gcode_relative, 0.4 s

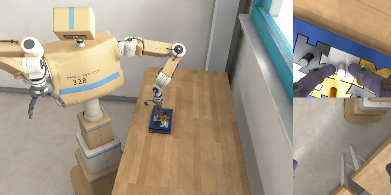R 304 -273 436, 0 0 -100, 0 100 0, 126, tips 0 -74 146, 0 74 147. L 221 365 37, 2 0 -100, -97 24 -2, 17, tips 0 17 146, 0 -17 146. Base. Camera 1282 -319 1186, -68 39 -62, 50 86 -1

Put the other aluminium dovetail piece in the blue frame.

T2 G91 G1 X0.0 Y0.5 Z4.1 A0.0 B0.0 C0.0 S24.7
T2 M100 (thumb) 0.0 1.6 0.0
